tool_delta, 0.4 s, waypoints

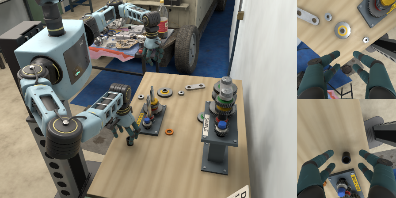R -131 761 767, 0 100 0, -84 0 54, 59, tips 19 -38 131, 19 37 131, -19 37 131, -19 -37 131. L -5 646 1199, 0 100 -1, -82 0 -57, 29, tips 18 22 131, 19 -23 131, -19 -23 132, -19 23 131. Base. Camera 828, -3 60 80, 100 5 0

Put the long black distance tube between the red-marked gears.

R500500500500500500501t500500499i500500500m500500500r500500500 L445449514501499493501t500500499i500500500m500500500r500500500 B500500500
